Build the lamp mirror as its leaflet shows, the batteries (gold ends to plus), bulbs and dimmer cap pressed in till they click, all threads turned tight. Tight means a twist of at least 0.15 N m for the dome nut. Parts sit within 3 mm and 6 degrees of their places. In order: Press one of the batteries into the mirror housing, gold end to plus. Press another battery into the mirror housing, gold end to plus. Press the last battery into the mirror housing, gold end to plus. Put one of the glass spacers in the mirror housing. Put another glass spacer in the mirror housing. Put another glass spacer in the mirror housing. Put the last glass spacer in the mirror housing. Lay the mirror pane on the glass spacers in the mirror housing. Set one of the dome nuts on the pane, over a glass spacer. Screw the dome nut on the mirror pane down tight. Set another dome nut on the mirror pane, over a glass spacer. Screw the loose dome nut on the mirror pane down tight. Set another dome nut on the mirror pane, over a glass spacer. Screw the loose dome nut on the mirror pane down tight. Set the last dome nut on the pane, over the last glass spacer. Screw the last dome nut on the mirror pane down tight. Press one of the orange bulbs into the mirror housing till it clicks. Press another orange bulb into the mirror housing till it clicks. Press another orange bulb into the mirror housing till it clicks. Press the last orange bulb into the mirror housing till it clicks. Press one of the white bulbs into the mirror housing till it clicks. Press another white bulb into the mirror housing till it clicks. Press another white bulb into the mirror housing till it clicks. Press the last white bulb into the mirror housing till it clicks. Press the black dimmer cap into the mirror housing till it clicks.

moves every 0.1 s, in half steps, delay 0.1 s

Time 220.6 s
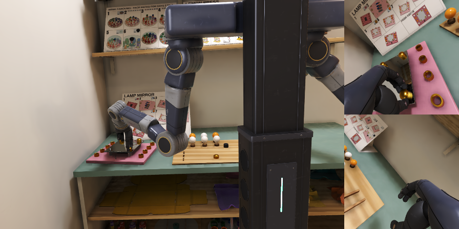C511 R628547567495599513468486594050t515514624i524579626m506579625r490541566l478539560e661550482 L437597560500600502504502400016t513469624i524438625m507438625r490458558l478459553e491569485

L500498500500570500500
L502498500500574500500t504475491i498511496m499510495r500499498l500500499
L504498498500572500500t501473489i498514495m499510495
L506496497500570500500t498472489
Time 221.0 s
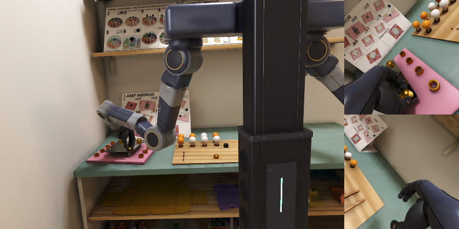C511 R628547568496599513468486594050t515514624i524579626m506579625r490541566l478539560e661550481 L437597560500600502455502411015t522468624i524437625m506441624r490457556l478458551e480565490

L506496497500552498500
L506496497500524498500
Lt495473489i497515495
hold
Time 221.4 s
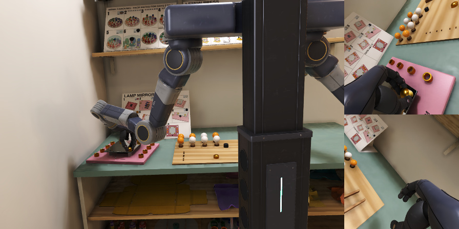C511 R628547568496599513468486594050t515514624i524579626m506579625r490541566l478539560e661550481 L437597560501600502430502428014t523467624i524436625m505441624r490457555l478458551e471560495

L502498498500500500500t493474489
hold
hold
Lt492474489i498516494
hold
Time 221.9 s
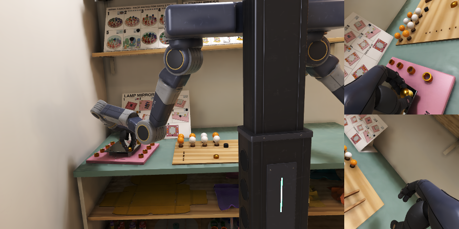C511 R628547567496599513468486594050t515514624i524579626m506579625r490541566l478539560e661550481 L437597560501600502430502428014t522467624i523436625m505441624r490457555l478458551e471560495

L502498498
Lt491474489
hold
hold
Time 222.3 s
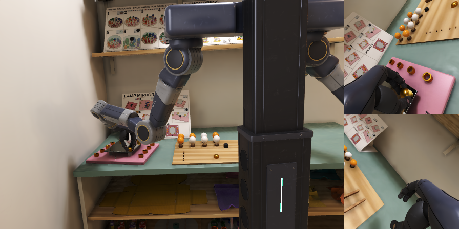C511 R628547567496599513468486594050t515514624i524579626m506579625r490541566l478539560e661550481 L437597560501600502430502428014t521467624i524436625m505441624r490457555l478458551e471560495

L504496498500504500500t495483494i498510497m500507497
L506496497500506500500t499496499i500502499m500502499
L506496497500502500500t501501500i500499500m500499500
L504496498500490500500t501502500i500498500m500497500
